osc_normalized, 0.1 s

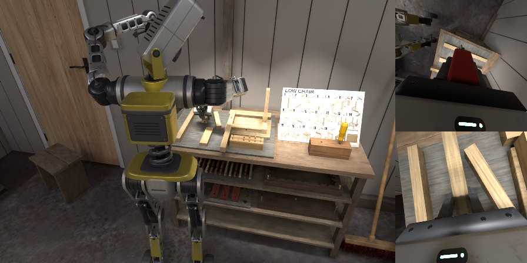R 579 -129 817, 58 -8 -81, -14 -99 0, 34. L 479 116 1225, 0 -2 -100, 100 1 -1, 42. Base. Camera -858 -282 1620, 84 12 -53, 12 -99 -4

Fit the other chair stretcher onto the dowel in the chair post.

[-0.004, -0.025, 0.107, -0.076, 0.075, 0.119, 0.55, 0.000, 0.000, 0.000, 0.000, 0.000, 0.000, 0.42, 0.000, 0.000, 0.000]
